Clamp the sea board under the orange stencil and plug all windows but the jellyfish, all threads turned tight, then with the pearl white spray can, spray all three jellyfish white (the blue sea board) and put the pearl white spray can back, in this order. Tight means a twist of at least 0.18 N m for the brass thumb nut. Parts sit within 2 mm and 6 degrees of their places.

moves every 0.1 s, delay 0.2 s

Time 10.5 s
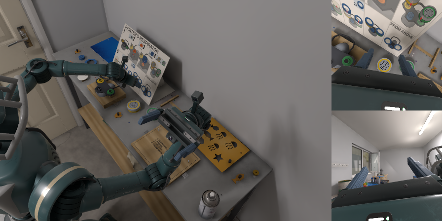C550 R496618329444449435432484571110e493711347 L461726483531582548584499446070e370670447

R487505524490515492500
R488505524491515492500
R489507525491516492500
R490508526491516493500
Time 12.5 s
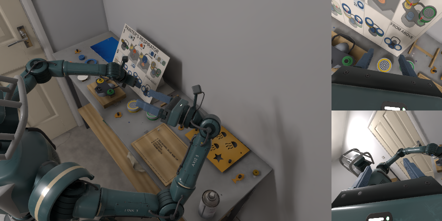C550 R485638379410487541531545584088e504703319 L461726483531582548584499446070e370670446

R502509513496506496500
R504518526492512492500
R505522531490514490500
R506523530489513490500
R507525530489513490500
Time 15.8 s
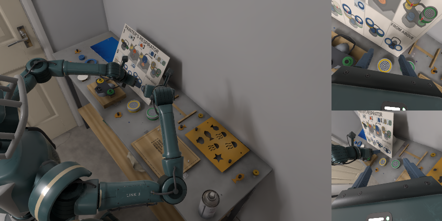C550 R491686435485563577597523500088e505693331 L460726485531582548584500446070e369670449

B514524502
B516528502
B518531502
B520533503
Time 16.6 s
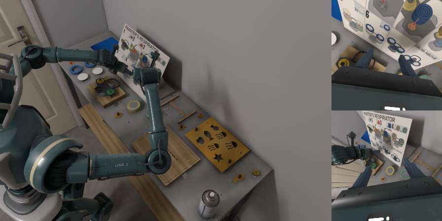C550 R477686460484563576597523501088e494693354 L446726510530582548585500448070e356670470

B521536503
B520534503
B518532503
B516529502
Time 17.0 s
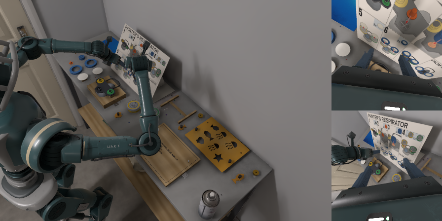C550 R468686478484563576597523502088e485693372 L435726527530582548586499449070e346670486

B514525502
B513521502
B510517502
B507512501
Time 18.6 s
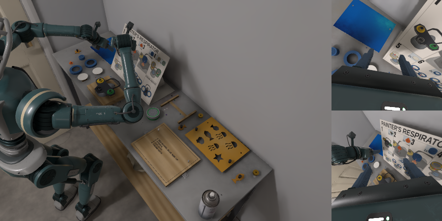C550 R446686516482563576597523504088e465693413 L413726565528582549587499450070e323670524

B524537503
B523537504
B522536504
B521533503
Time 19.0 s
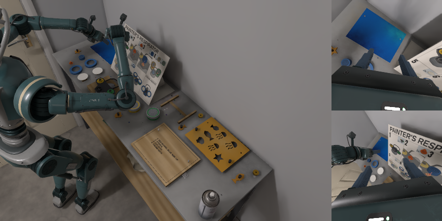C550 R438686532481563576597523505088e458693426 L404726580528582549587499451070e316670536

B520531503
B518528503
B516525502
B513521502
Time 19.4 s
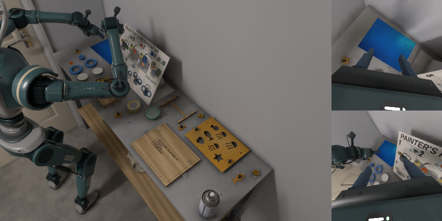C550 R428686548481563575597523506088e450693443 L394726595527583549588499452070e306670551

B510516502
B507511501
B504506500
hold
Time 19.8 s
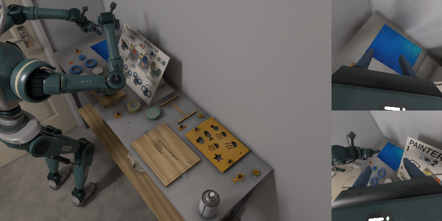C550 R422686558480563575597523506088e444693455 L388726605527583549588499453070e300670562

hold
hold
hold
hold
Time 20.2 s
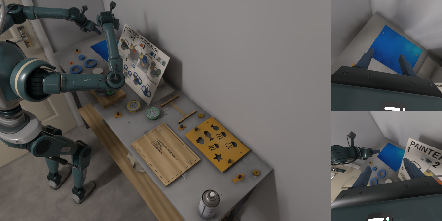C550 R422685558480563575597523506088e444693455 L388726605527582550588499453070e299670563

R499506506500503499500 L500505507501502499500
R498513513500506499500 L500511514503505497500
R495521524500509499500 L500521524505509495500
R494525533499513498500 L500529531506512493500
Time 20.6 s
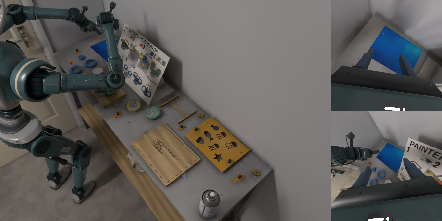C550 R422687559483563576597522504088e444693456 L388728607529582550587499451070e299671563

R492526540499515497500 L501535533506513492500
R492524543499516496500 L501536532506514492500
R493525542499516497500 L501534526506513492500
R493528540499516497500 L501530521505511493500
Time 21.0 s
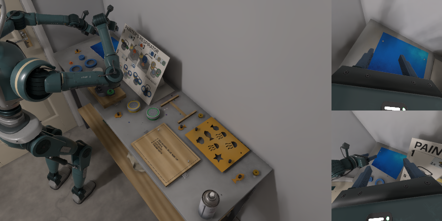C550 R419699577502564577597518482088e437697470 L388742621548573549575495434070e295684564

R494534534499516497500 L501520514503507495500
R496540527499516497500 L501510507502504497500
R499545519499516497500 L500503503
R499549514498516497500e479512517
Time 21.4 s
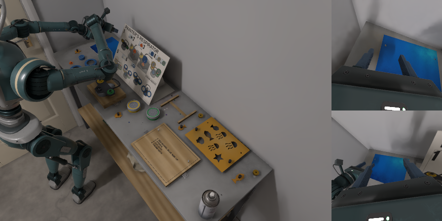C550 R416711590520565573591514462088e429699482 L389751628558566547567493426070e296692563

R500551509498516498500e484503515
R501551505498516498500e486496515
R502549502498516498500e485494516
R502546500498514498500e482496518
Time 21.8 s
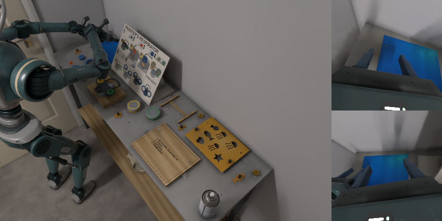C550 R416735596541566563579509439088e419703491 L389751628559566547566493425070e296693562

R502535499498511499500e484496514
R501523499499508499500e488496510
R500511499e494498506
R500504500
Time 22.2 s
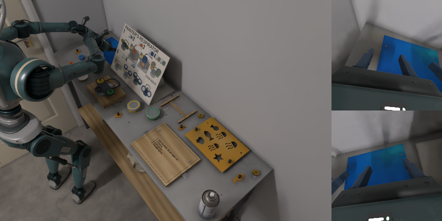C550 R417749596552566554568506427088e413701496 L389751628559566547566493425070e296693562

hold
hold
R504503497 L502504499
R509507495e506498497 L505508498
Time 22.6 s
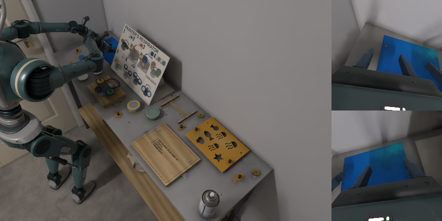C550 R417752596554566553566506426088e412701498 L389751628559566547566493425070e296693562

R513512493e508496496 L508513497500501499500
R513515493e507495497 L509515497
R508516496e502499499 L506516498
R503513499e498501501 L504513498
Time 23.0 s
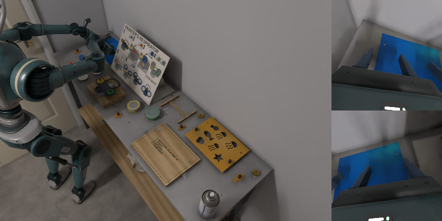C550 R422756594554566553567506426088e415700496 L391757627560565546566493425070e300697559

R499509501e496502503 L502509497
R498504502e496501503 L503504497
R497501502e497497503 L503501497
R497501503e496497504 L504501496
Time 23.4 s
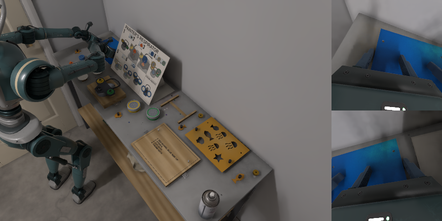C550 R422760594554566553567505426088e414700496 L392760626560565546566493425070e303700557

R497501503500500500500e496496504
R497501503e497496503 L504501496
hold
hold
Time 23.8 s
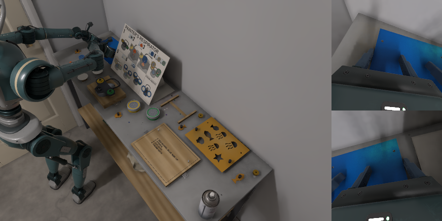C550 R422760594555566552566504425089e412699498 L393760626560565547566493425071e304699557

R497498503 L504498496
R497495503 L504495496
R496489502 L503489496
R496483502 L503484496
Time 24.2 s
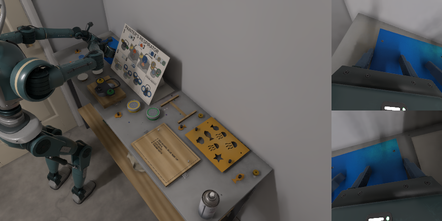C550 R422760594555566552566504425089e412698498 L393760626559565547566494425071e303699557

R496477503 L503479496
R496472504 L503473497
R496467504 L503467497
R497463504 L503463498
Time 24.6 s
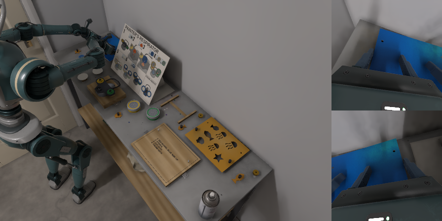C550 R422753594555566552566504425089e414695498 L393753626559565547566494425071e301695560

R497458504 L504458498
R496455504 L504455498
R496453504 L503453497
R497452504501498501500e504475500 L503453497
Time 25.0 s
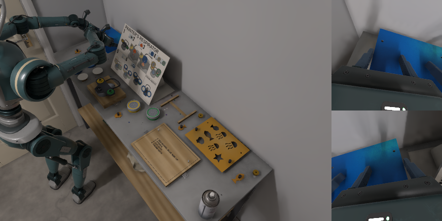C550 R422737595555566552566504425089e417688497 L393737627559565547566494425071e297687563

R498452503e504474499 L504453495
R498452501501498500500 L504453494499500499500
R497453499 L504453492e499474500
R498454498501497501500 L504453490499500499500e499473499
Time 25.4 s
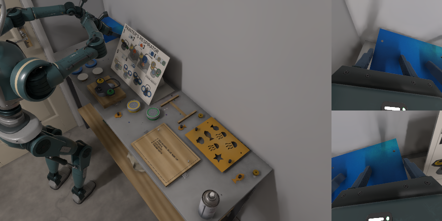C550 R422715595554566552566505425089e420675497 L393715627559565548567494426071e294674565

R499455495 L504455486500499499500
R500456491501497501500 L505456482500499499500
R500460486501495501500 L505460477500498500500
R501464482502494501500 L505464472500497500500
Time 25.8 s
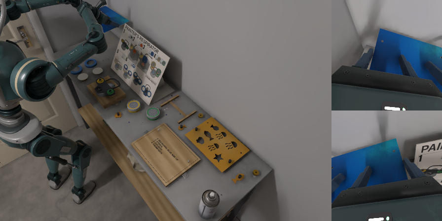C550 R423696592553566554568505427090e422666494 L393696623558565550569494428071e292663564

R502472477502494501500 L505471465500496499500
R503480473502493501500 L505479460500496499500
R502488470502492501500 L504488456500495500500
R502497468502492501500 L503496454500494500500
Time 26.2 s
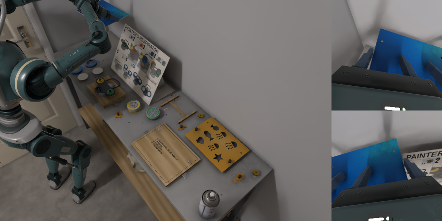C550 R426685582548565558573506432090e431662483 L393684611554565554574495433072e291654563

R500504467502492501500 L502503453500494500500
R499509468502491501500 L501507453500494500500
R498512469502490502500 L499510453501493500500e508488492
R497512470502490502500e515508462 L498512454501493499500e511488491
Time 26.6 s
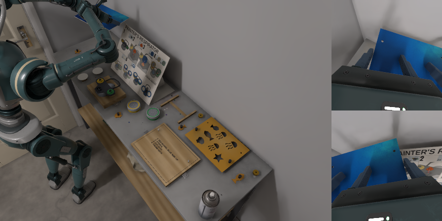C550 R428685569543564563579508439090e438664472 L393684595548565560580497440072e291649561

R495511474502491501500 L498511458501494499500
R494509479501492501500 L498509465500495500500
R494508485501493501500 L499506474500496500500
R494504491 L501504481
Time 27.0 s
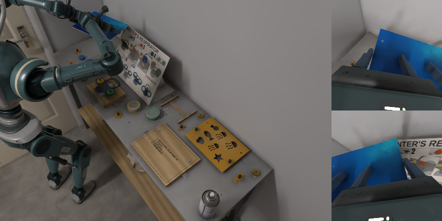C550 R428691555534564569586509449090e446668453 L390690577539563567587499450072e295644557

R494501496501497501500 L502502488499500499500
hold
hold
hold
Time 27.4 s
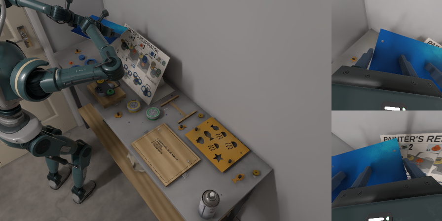C550 R428693552532564570587509452090e447669449 L390691573537563568588500453072e297644556

B499498499
B496493496
R495499502 B491486491
B486479486
B483473483
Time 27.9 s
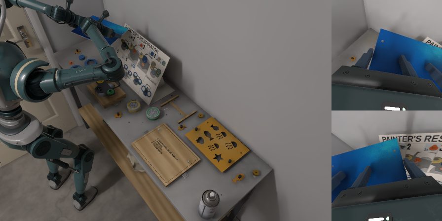C550 R431693549533564570587509451090e448669445 L393691569538564567587499452072e300644554

B481470481
B479468479
B479468479
B480469480
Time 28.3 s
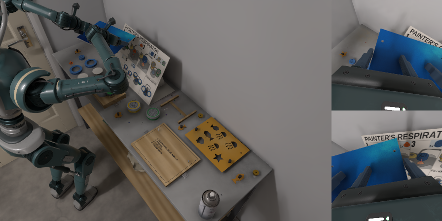C550 R441693531536564568584509447090e453669430 L404691554541564566585500447072e309644545

B483473482
R494499503501498501500 B486478485
B490484490
B494491494
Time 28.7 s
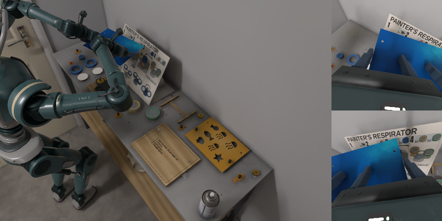C550 R454693508540564566581510442090e460670404 L419691533545563563582500442072e325644528

B497496497
B497495496
B495488493
B491480488
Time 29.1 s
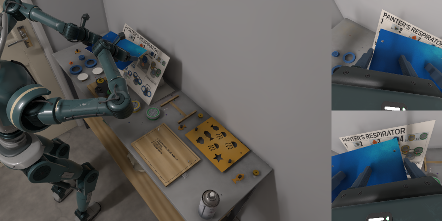C550 R456693504541564565580510441090e460670399 L421691529546564562581500441072e327644525

R497498501 B488474484
R496498502 B486470482
B485467481
B484466480
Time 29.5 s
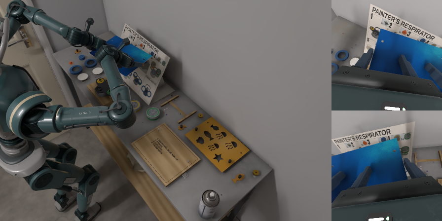C550 R465693487544564563577510437090e465669383 L431691514549564560578500437072e338644515

B484467480
B486470481
B488475484
B491481488
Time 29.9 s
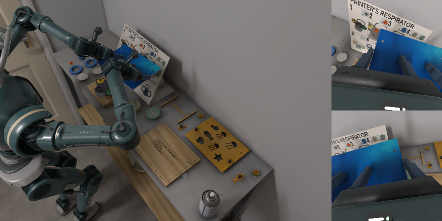C550 R475693468547564561574510433090e469670366 L443691496552564558575500433072e348644504

B493486492
B497493496
B499496497
B498493495
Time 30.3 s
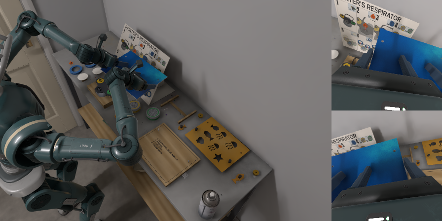C550 R481693455549564559571510431090e471670351 L449691485553563556572500431072e356644494

B496486492
B493479488
B491473484
B490469482
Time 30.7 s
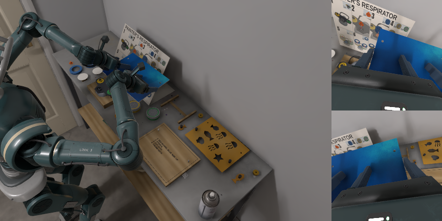C550 R484693449550564558570509429090e473670347 L453691480555564555571500430072e359644491

B490467481
B490466481
B490467481
B491470482
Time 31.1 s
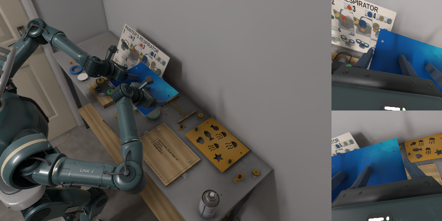C550 R495693426554564555565510425090e477670323 L466691458558564551567500425072e374644474

B492474485
B493479488
B495485491
B498492495
